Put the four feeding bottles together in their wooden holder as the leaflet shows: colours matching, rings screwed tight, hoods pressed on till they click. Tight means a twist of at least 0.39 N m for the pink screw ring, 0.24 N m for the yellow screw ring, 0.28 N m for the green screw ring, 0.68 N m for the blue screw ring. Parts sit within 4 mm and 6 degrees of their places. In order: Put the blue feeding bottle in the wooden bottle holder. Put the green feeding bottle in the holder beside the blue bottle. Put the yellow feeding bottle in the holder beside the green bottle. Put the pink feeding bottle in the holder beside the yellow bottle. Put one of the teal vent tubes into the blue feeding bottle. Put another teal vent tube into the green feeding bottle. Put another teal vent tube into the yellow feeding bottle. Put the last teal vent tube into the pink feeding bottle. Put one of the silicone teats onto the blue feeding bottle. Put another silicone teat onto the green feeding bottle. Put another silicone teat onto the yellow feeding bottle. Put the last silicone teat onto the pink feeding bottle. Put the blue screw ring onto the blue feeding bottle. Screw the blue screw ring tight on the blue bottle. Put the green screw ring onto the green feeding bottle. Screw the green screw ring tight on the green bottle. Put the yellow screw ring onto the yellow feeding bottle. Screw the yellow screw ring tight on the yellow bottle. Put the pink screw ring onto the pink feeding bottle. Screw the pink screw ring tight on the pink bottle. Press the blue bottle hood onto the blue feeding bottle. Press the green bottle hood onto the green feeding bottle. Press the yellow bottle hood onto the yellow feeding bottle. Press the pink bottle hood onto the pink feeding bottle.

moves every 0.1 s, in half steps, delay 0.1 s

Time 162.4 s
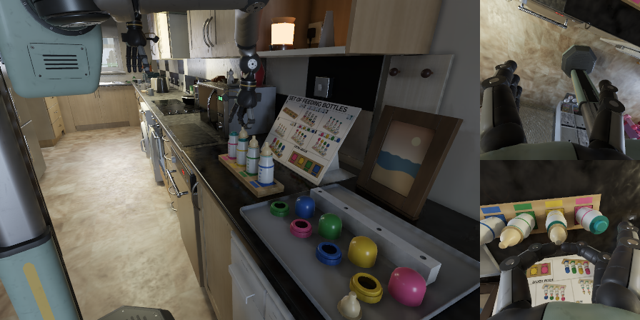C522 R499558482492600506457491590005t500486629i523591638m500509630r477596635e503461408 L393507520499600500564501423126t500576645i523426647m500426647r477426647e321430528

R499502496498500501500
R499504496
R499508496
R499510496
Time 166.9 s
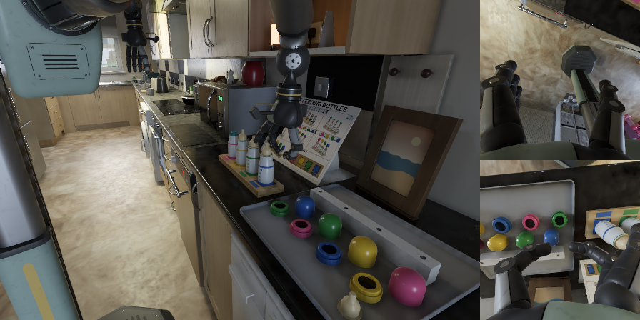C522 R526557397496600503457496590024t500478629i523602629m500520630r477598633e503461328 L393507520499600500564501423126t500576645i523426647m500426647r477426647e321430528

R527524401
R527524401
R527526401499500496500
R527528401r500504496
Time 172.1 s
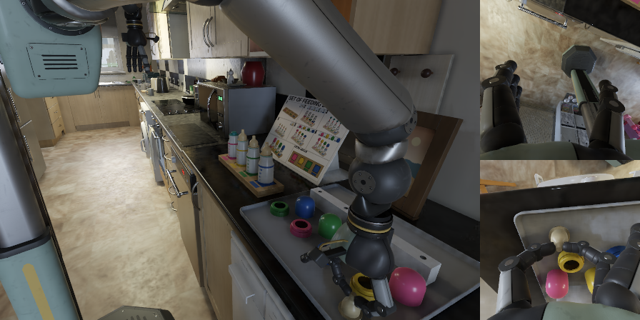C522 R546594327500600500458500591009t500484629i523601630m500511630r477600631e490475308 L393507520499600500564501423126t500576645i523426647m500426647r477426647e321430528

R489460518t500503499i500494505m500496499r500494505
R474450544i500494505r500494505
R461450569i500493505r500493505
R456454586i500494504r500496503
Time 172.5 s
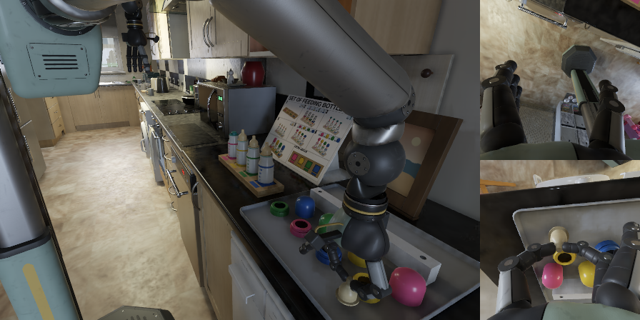C522 R543586334501600500457500590008t500485629i523594636m500510630r477594637e486474304 L393507520499600500564501423126t500576645i523426647m500426647r477426647e321430528

R455460590
R457464596i500496502r500498501
R457466596r500499500
R455468596
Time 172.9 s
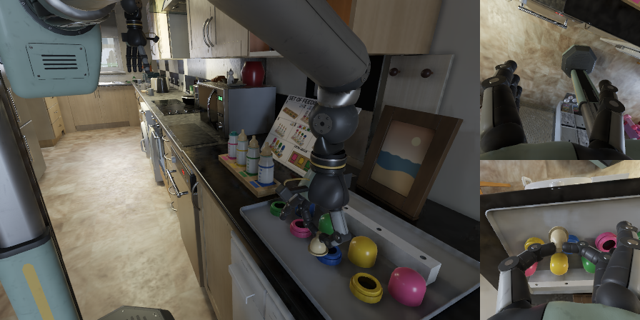C522 R534577354501600500457501590008t500485629i523588640m500510630r477589639e489473306 L393507520499600500564501423126t500576645i523426647m500426647r477426647e321429528

R455468594i500499501r500498501
R455470594503498501500
R455472596
R458472598
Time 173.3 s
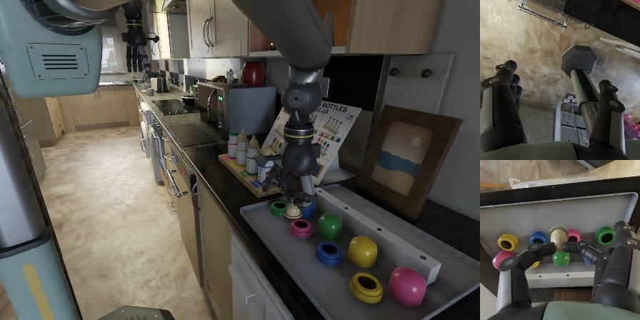C522 R525571375501600500457500590007t500485629i523587641m500510630r477588640e496471315 L393507520499600500564501423126t500576645i523426647m500426647r477426647e321430528

R458472598
R458472598
R458474599
R458474599e538480593
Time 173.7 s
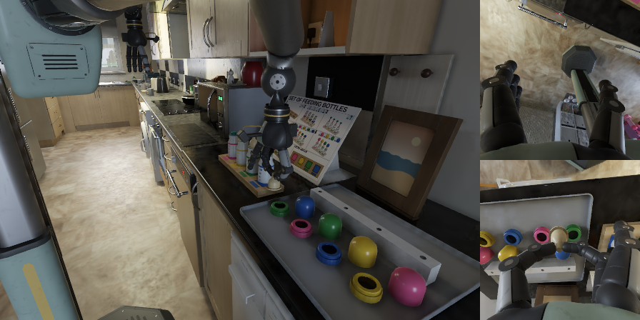C522 R516565396501600500457500590007t500485629i523586641m500510630r477587640e505468330 L393507520499600500564501423126t500576645i523426647m500426647r477426647e321430528

R458474599e534476598
R460476599e527468603
R460476599e520470607
R462474598e511470608
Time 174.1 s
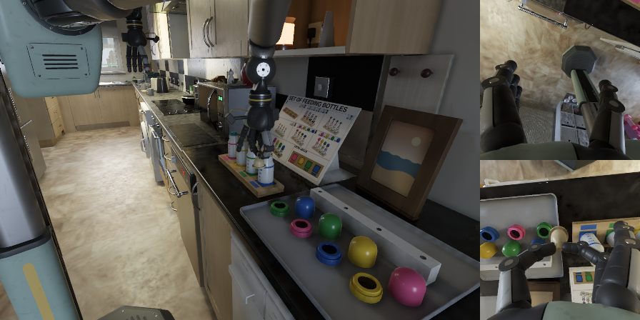C522 R508560418501600500457501590007t500485629i523586641m500510630r477587640e512462352 L393507520499600500564501423126t500576645i523426647m500426647r477426647e321430528

R463476600e505474608
R464478598e496470606
R465478600503500501500e488466607
R466478597e482474600
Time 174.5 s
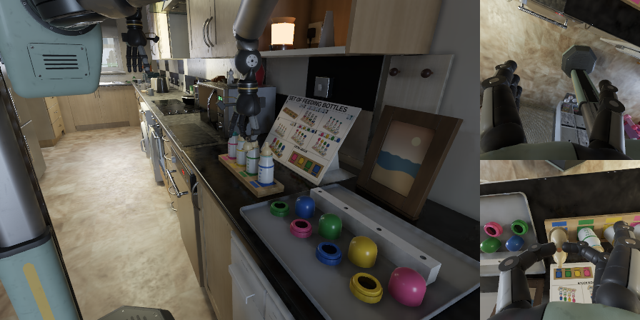C522 R500555440501600500457501590007t500485629i523586641m500510630r477587640e511455376 L393507520499600500564501423126t500576645i523426647m500426647r477426647e321430528

R468480596
R469480600
R471482600m500495498
R471484600
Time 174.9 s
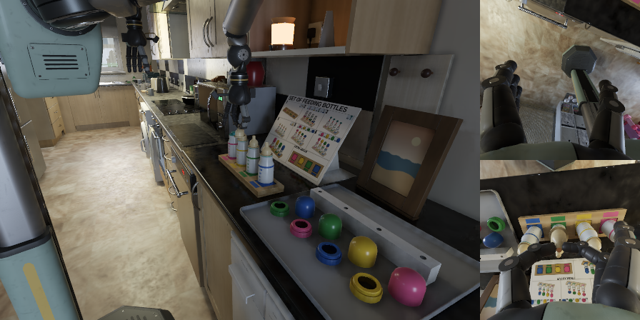C522 R494551462500600500457500590007t500485629i523586641m500510630r477587640e506453397 L393507520499600500564501423126t500576645i523426647m500426647r477426647e321430528

R474484601
R476486602502498499500e443498598
R480492601
R486498593
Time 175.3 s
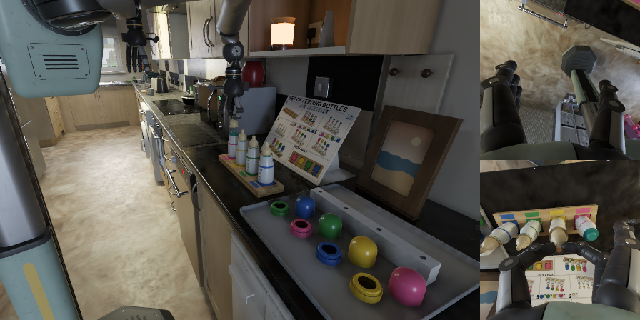C522 R488548485500600500456500590007t500485629i523586641m500510630r477587640e495453418 L393507520499600500564501423126t500576645i523426647m500426647r477426647e321430528

R491506576
R497514549
R502518525
R502514508
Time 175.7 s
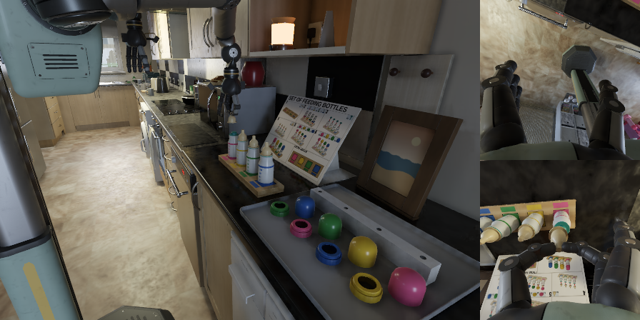C522 R487551501500600500456500590007t500485629i523586641m500510630r477587640e485458429 L393507521500600500564500423126t500576645i523426647m500426647r477426647e321429528

hold
hold
hold
hold
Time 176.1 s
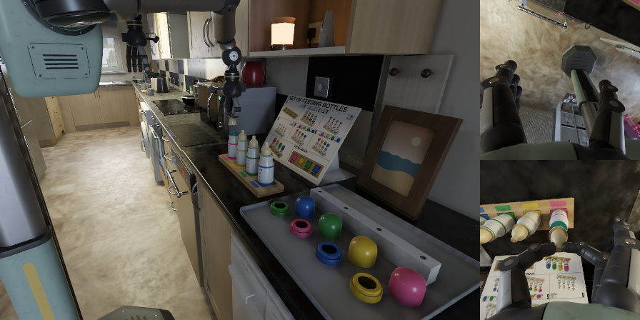C522 R487552501500600500456500590007t500485629i523586641m500510630r477587640e485458430 L393507520499600500564501423126t500576645i523426647m500426647r477426647e321429528

hold
hold
R502498493
R503498491
